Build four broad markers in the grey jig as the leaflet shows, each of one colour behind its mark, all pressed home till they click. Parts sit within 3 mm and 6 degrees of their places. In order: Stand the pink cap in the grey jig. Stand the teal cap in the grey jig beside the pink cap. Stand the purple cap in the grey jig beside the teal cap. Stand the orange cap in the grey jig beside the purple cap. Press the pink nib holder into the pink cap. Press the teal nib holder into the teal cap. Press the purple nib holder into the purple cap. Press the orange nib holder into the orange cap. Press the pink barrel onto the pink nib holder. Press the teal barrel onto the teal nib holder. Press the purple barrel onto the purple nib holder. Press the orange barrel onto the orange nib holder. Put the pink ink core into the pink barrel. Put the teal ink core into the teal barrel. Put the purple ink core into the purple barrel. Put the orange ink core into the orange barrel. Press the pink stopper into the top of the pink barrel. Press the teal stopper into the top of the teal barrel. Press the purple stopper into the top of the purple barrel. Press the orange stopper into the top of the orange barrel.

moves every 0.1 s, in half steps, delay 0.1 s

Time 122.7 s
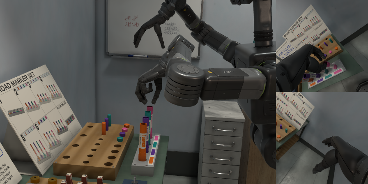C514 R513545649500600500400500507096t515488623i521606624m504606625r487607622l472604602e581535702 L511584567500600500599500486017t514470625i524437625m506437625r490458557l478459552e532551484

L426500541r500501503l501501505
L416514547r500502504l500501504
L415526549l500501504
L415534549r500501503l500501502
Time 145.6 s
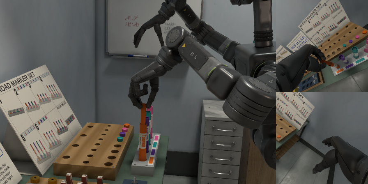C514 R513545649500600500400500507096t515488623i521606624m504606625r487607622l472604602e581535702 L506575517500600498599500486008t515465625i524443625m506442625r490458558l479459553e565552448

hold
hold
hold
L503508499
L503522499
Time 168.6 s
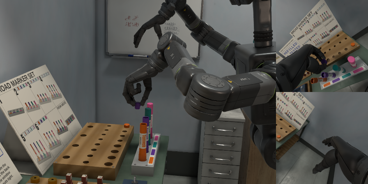C514 R514545649500600500400500507096t515488623i521606624m504606625r487607622l472604602e581535702 L503580542499600500599501486013t516469624i523440625m506441625r490458556l478458551e544554466

L535506454
L522512471
L512514484
L505512494
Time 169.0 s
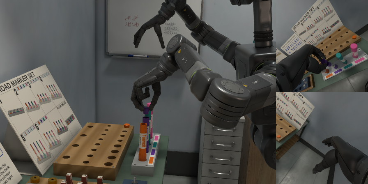C514 R513545649500600500400500507096t515488623i521606624m504606625r487607622l472604602e581535702 L509582533500600500599500486013t516469624i524440625m506441625r490457556l478458551e553555457

hold
hold
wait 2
Lt500476490i498512495
hold
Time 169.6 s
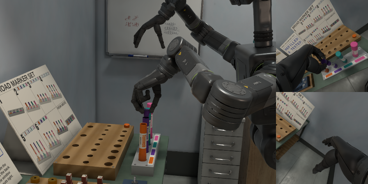C514 R513545649500600500400500507096t515488623i521606624m504606625r487607622l472604602e581535702 L509583533500600500599500486013t516469624i524440625m506441625r490457556l478458551e554556456

hold
hold
L500500500
L500504500
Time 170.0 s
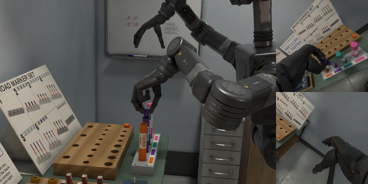C514 R513545649500600500400500507096t515488623i521606624m504606625r487607622l472604602e581535702 L509583533500600500599500486013t515468623i524441625m506440625r490457556l478458551e554556456

L502508501
L503510499
L503510499
L501508498
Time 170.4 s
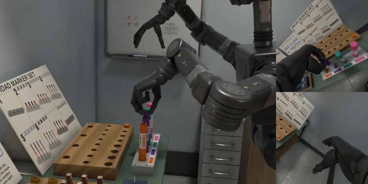C514 R513545649500600500400500507096t515488623i521606624m504606625r487607622l472604602e581535702 L508585533500600500599500486013t515468623i524441625m506440625r490457556l478458551e554557456

L501508498
L501508498
L503508499
L503508499
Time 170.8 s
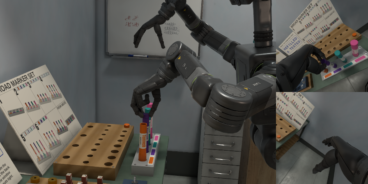C514 R513545649500600500400500507096t515488623i521606624m504606625r487607622l472604602e581535702 L508587533500600500599500486013t515468623i524441625m506440625r490457556l478458551e554558455

L503512499
L503516499
L503518499
L503522499
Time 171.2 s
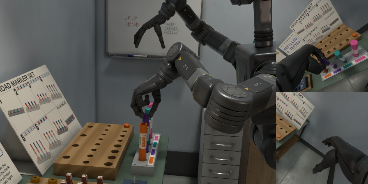C514 R514545649500600500400500507096t515488623i521606624m504606625r487607622l472604602e581535702 L508587533499600500599501486013t514469623i524441625m506441625r490457556l478458551e554558455

L503524499
L504528497t503475491
L504530497
L499500497500500500500
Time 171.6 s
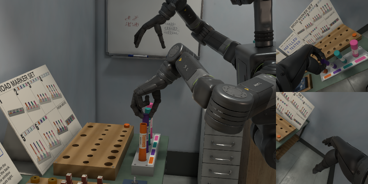C514 R514545649500600500400500507096t515488623i521606624m504606625r487607622l472604602e581535702 L508588533498600501599502486012t514469623i524441624m506441624r490457556l478458551e554558455

L501500498499500497500
hold
hold
L503502499
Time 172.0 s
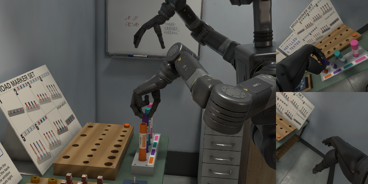C514 R513546649500600500400500507096t515488623i521606624m504606625r487607622l472604602e581535702 L508587533499600500599501486013t515469623i524441625m506441625r490457556l478458551e554558455

R503498499
L503502499t502480493i498509497m500510496
L504502497t501492498i499504499m500504499
L504500497t500501500i500499500m500499500
Lt500501500i500499500
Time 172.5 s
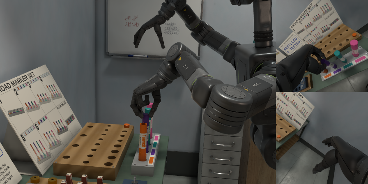C514 R513545649500600500400500507096t515488623i521606624m504606625r487607622l472604602e581535702 L508587533499600500599501486013t515469623i524441625m506440625r490457556l478458551e554558455

L503500499t500501500i500498500m500498500
L502488501t500502500i500498500m500498500
L500472504t500505500i500494500m500494500r500501501l500500501
L494456523500500500500t500505500i500493500m500493500r500502503l500502503
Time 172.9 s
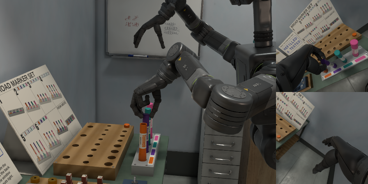C514 R513546649500600500400500507096t515488623i521606624m504606625r487607622l472604602e581535702 L508587533500600500599500486018t515471624i524438625m506438625r490457556l478458551e554558455

L488452545t500503500r500503504l501503504
L480462572r500501506l500501504
L473480591i499499500r500501504l500500502
L469500600l500500502e431488591
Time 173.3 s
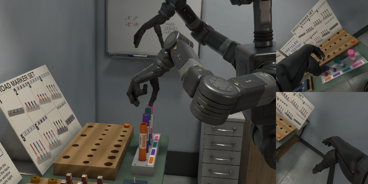C514 R513545649500600500400500507096t515488623i521606624m504606625r487607622l472604602e581535702 L506579541500600500599500486029t515476624i524432625m506431625r490460560l478460555e545554464

L468514602r500500502e439494593
L471526599r500500502l500500502e449504591
L472536597r500500502e457514588
L473548591r500500502l501500502e467520581
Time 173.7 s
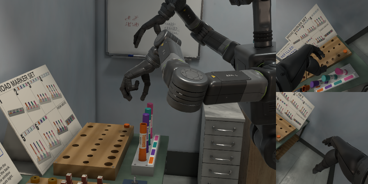C514 R513546649500600500400500507096t515488623i521606624m504606625r487607622l472604602e581535702 L499581562500600500599500486029t515476624i523431625m506431625r490460564l478460557e533553483

L475560583r500500502l501500501
L478572571l501500501
L482580558l500501501
L488584541
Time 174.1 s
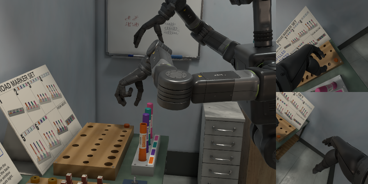C514 R513546649500600500400500507096t515488623i521606624m504606625r487607622l472604602e581535702 L494593580500600499599500486029t515476624i523431625m506431625r490460566l479460559e527558499

L494578522
L499566506e503532504
L501552498
L502534496
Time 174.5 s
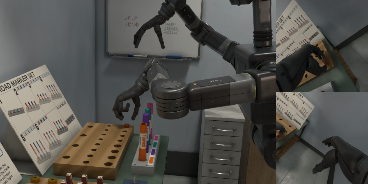C514 R513546649500600500400500507096t515488623i521606624m504606625r487607622l472604602e581535702 L492609586500600500599500486029t515476624i523431625m506431625r490460566l478461560e527567504

L504522497
L501510498
hold
hold
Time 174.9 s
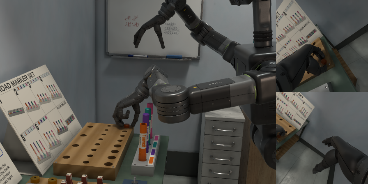C514 R513546649500600500400500507096t515488623i521606624m504606625r487607622l472604602e581535702 L492614586500600500599500486029t515476624i523431625m506431625r490460566l478461560e527570503

Lt500499501
hold
Lt500497500i500503500m501504500
Lt500495500
Lt500495500m500504500
Li500503500m500505500
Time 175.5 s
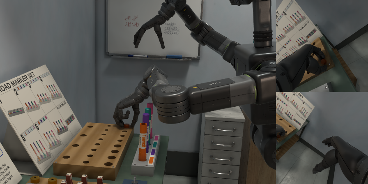C514 R513546649500600500400500507096t515488623i521606624m504606625r487607622l472604602e581535702 L492615586500600500599500486025t514474625i523434625m507435625r490460566l478461560e527570503

Lt501494499i500503500
Lt501493499i500503500m500505500
Li500503500m500499500
Lt500500499i500503501
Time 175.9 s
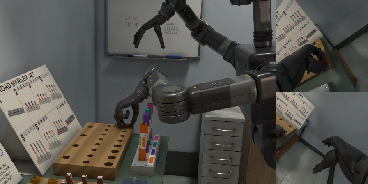C514 R513546649500600500400500507096t515488623i521606624m504606625r487607622l472604602e581535702 L492614586500600500599500486018t515470624i523437625m507438626r490460566l478461560e527570503

Lt500501500i500504501
Lt501491498i499503499m500506498r500500499
Lt502480494i499507497m499511496r500500497l501499498
Lt503474491i498509495m499513495
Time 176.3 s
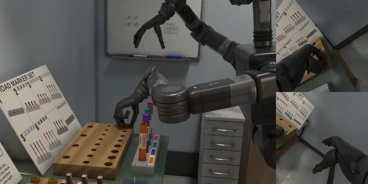C514 R513546649500600500400500507096t515488623i521606624m504606625r487607622l472604602e581535702 L492614586500600500599500486016t515469624i523439626m507438625r490460566l478461559e527570503

Lt501481494i499508497m499509497r500500497l501499497
Lm500510497r500500497
Li499509497m500510496r500500497l500500498
Lt501481493r500500497l500500498
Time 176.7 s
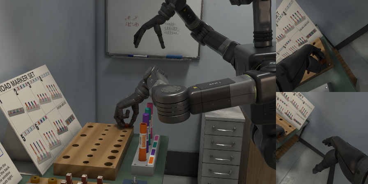C514 R513546649500600500400500507096t515488623i521606624m504606625r487607622l472604602e581535702 L492614586500600500599500486014t516467624i524438625m506439625r490460562l479460556e527570503

hold
L503490499t500481493r500499497l500499498
L503476499
L503450495r500499497l500499498
L504424482
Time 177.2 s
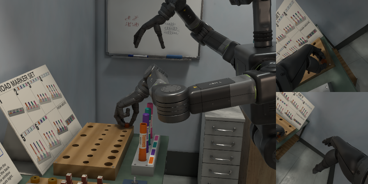C514 R513546649500600500400500507096t515488623i521606624m504606625r487607622l472604602e581535702 L492613586500600500599500486013t516467624i524438625m506439625r490459559l478459554e527569503

L508410464r500499498l500499498e501450470
L514410441
L517416420t500480493i498510497m499511496r499499499
L521430404t500477491i498511496m499512494r499498499
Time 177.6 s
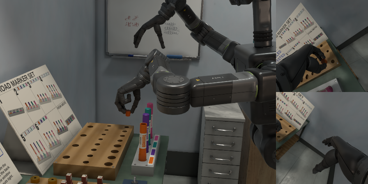C514 R513546649500600500400500507096t515488623i521606624m504606625r487607622l472604602e581535702 L493597580499600500599501486013t516467624i524438625m506439625r490458556l478458551e527560497

L523442398t500475490i498513496m499514494
L525450395r500499500
L524456392e553480405
L525464388i498512495
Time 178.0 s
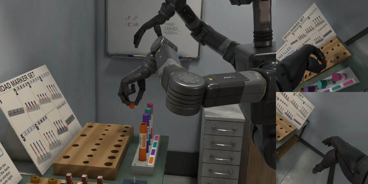C514 R513546649500600500400500507096t515488623i521606624m504606625r487607622l472604602e581535702 L497584560499600500599501486013t515467624i523439625m505439625r490457556l478458551e534556480

L526470387
L526476387
L525486390
L523496398
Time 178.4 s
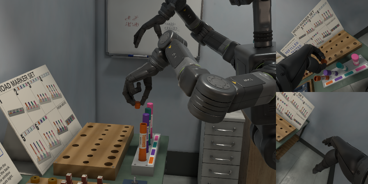C514 R513545649500600500400500507096t515488623i521606624m504606625r487607622l472604602e581535702 L502578537499600500599501486013t515467624i523439625m505439625r490457556l478458551e548554461

L520508414
L513518438
L510522460
L506522483
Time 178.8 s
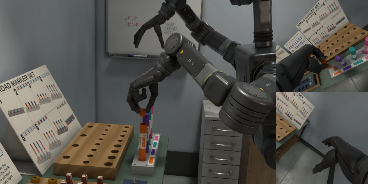C514 R514545649500600500400500507096t515488623i521606624m504606625r487607622l472604602e581535702 L506580519500600500599500486013t515467624i523439625m505439625r490457556l478458551e564556448

L503516495
hold
hold
hold
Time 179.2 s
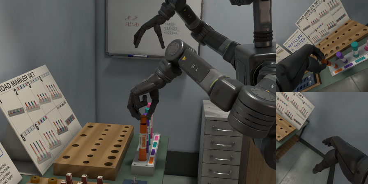C514 R513546649500600500400500507096t515488623i521606624m504606625r487607622l472604602e581535702 L506583517500600500599500486013t515467624i523439625m505439625r490457556l478458551e567557446

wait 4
L504498502498500499500t499475490
L504498502495500502500
L505500503492500503500
L504506502e496494503
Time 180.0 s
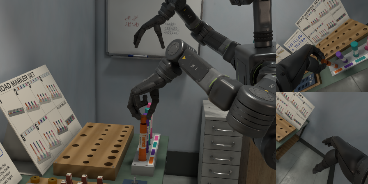C514 R513546649500600500400500507096t515488623i521606624m504606625r487607622l472604602e581535702 L506583517499600498599501486013t514467624i523439625m505439625r490457556l478458551e567557447

L504510502
L503510499
L503508499t500479492i499510497m501512494
L501508498t500483494i499508497m501510495
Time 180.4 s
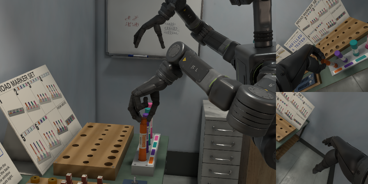C514 R513546649500600500400500507096t515488623i521606624m504606625r487607622l472604602e581535702 L507585517499600496599501486013t514467624i523439625m505439625r490457556l478458551e566556447

L503508499
L503508499
L502508501i499507498
L502510501t501480494
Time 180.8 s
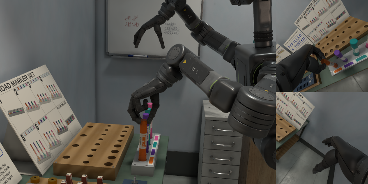C514 R514545649500600500400500507096t515488623i521606624m504606625r487607622l472604602e581535702 L507587517499600496599501486014t514468624i524440624m507439625r490457556l478458551e567557447

L502514501t501478492i498509497m499512495
L503516499t502475490i498510496m499513494
L503520499t502474490i498511496m499514494
L503524499
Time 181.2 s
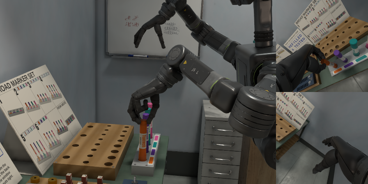C514 R514545649500600500400500507096t515488623i521606624m504606625r487607622l472604602e581535702 L507587517498600496599502486013t514467624i523440624m507439624r490457556l478458551e567557447

L503526499t504474490
L504528497
L502532496
L499500497499500497500
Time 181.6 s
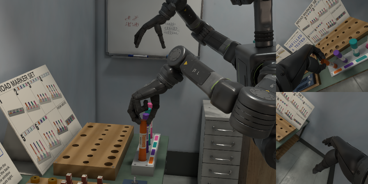C514 R514545649500600500400500507096t515488623i521606624m504606625r487607622l472604602e581535702 L506588517497600496599503486013t514467624i524440624m507439624r490457556l478458551e567558446

hold
L498502499501500498500
hold
hold
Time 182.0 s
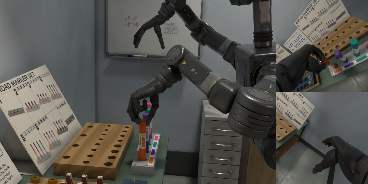C514 R513546649500600500400500507096t515488623i521606624m504606625r487607622l472604602e581535702 L506587517498600496599501486013t514467624i524440625m507439625r490457556l478458551e567557447

hold
hold
L504502497501500498500t502485495i499506498m499508497
Lt500499500i500501500m500501500
Lt500501500i500499500m500499500
